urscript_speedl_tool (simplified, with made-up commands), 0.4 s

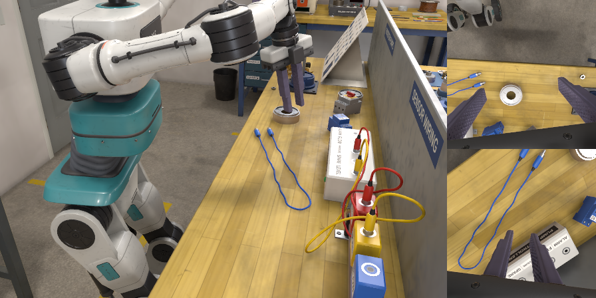R 185 380 950, 21 98 5, 83 -21 52, 30. L 104 264 1299, 0 100 0, 7 0 100, 128. Base. Camera 548, 0 48 88, 100 0 0

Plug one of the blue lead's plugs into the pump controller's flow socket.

right: speedl(in_tool([0.120, 0.027, 0.035, 0.08, 0.57, 0.42]), a=5)
right: rq_move(196)
left: speedl(in_tool([0.000, 0.000, 0.000, 0.00, 0.00, 0.00]), a=5)
left: rq_move(0)
set_base([0.000, 0.000, 0.000])
